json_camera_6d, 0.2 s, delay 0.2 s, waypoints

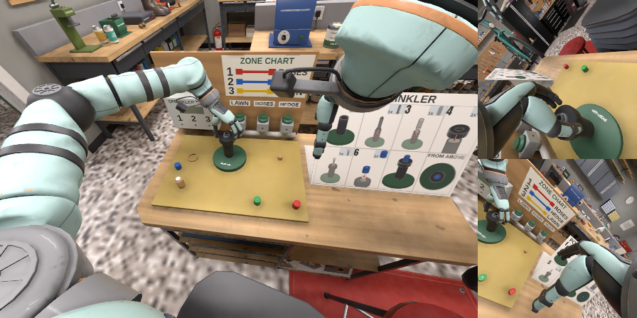R 140 -46 300, 5 65 76, 34 -73 60, 81, tips 13 -10 103, 18 89 104, 3 90 105. L -38 -77 574, 5 64 76, -90 -30 32, 49, tips 25 -5 104, 18 -64 105, 3 -68 105. Camera 528, -5 -64 -76
{"right": {"position": [0.140, -0.046, 0.300], "rotation": [-0.940, -0.229, 0.254, 0.338, -0.729, 0.596], "gripper": 0.081, "thumb": [0.013, -0.010, 0.103], "index": [0.018, 0.089, 0.104], "middle": [0.003, 0.090, 0.105]}, "left": {"position": [-0.038, -0.077, 0.574], "rotation": [-0.434, 0.703, -0.564, -0.899, -0.301, 0.317], "gripper": 0.049, "thumb": [0.025, -0.005, 0.104], "index": [0.018, -0.064, 0.105], "middle": [0.003, -0.068, 0.105]}}

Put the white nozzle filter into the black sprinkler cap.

{"right": {"position": [0.139, -0.046, 0.299], "rotation": [-0.940, -0.229, 0.252, 0.337, -0.730, 0.594], "gripper": 0.081, "thumb": [0.013, -0.010, 0.103], "index": [0.018, 0.089, 0.104], "middle": [0.003, 0.090, 0.105]}, "left": {"position": [-0.038, -0.085, 0.564], "rotation": [0.157, 0.748, -0.645, -0.987, 0.148, -0.068], "gripper": 0.063, "thumb": [0.014, 0.000, 0.104], "index": [0.018, -0.077, 0.105], "middle": [0.003, -0.077, 0.105]}}
